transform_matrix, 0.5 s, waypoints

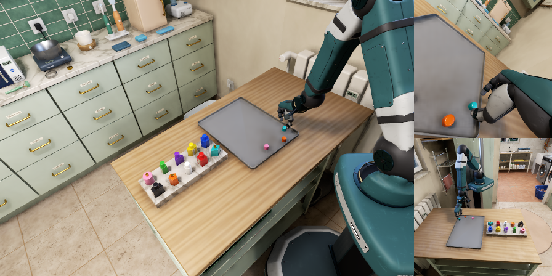R 204 -454 817, -4 -1 -100, 35 -94 0, 22, tips 15 21 124, 15 73 125, 7 43 74. Base. Camera 438 335 1550, 9 -69 -72, -100 -4 -9
matrix: 0.937 0.347 -0.037 0.204 0.347 -0.938 -0.011 -0.454 -0.039 -0.002 -0.999 0.817; gripper: 0.022; thumb: 0.015 0.021 0.124; index: 0.015 0.073 0.125; middle: 0.007 0.043 0.074
base: 0.000 0.000 0.000

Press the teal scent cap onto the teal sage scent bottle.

matrix: 0.937 0.347 -0.039 0.197 0.346 -0.938 -0.016 -0.457 -0.042 0.001 -0.999 0.805
